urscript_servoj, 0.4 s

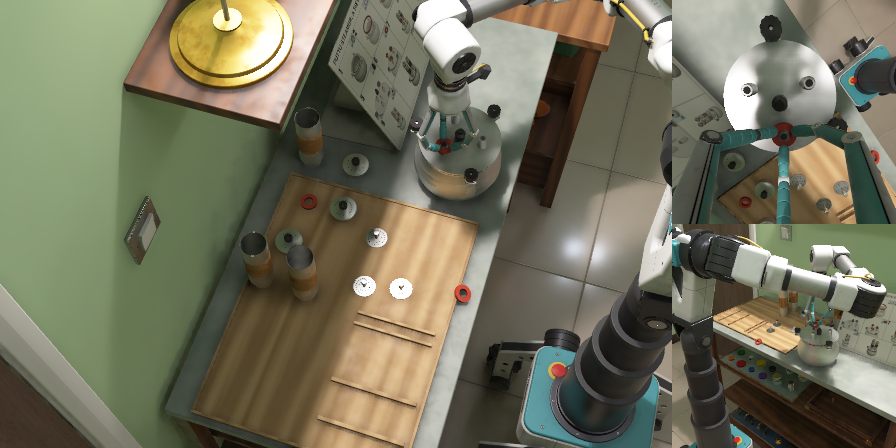R joints 62 59 -64 108 -103 95 116, 450 -243 152, -1 1 -100, -34 94 1, 22, tips 0 -17 199, 16 9 199, -15 9 199. Torso joints 443. Base. Camera 292 788 1747, 17 -44 -88, -96 -29 -4
servoj([1.0787, 1.0284, -1.1152, 1.8889, -1.7955, 1.6660, 2.0196])
rq_move(222)
set_thumb([0.000, -0.017, 0.199])
set_index([0.016, 0.009, 0.199])
set_middle([-0.015, 0.009, 0.199])
set_torso([0.443])
set_base([0.000, 0.000, 0.0000])

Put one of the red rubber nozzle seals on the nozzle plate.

servoj([1.0470, 1.0312, -1.1240, 1.8804, -1.8169, 1.6241, 2.0090])
rq_move(245)
set_thumb([0.000, -0.009, 0.197])
set_index([0.004, 0.002, 0.195])
set_middle([-0.005, 0.003, 0.195])
set_base([0.000, 0.000, 0.0001])
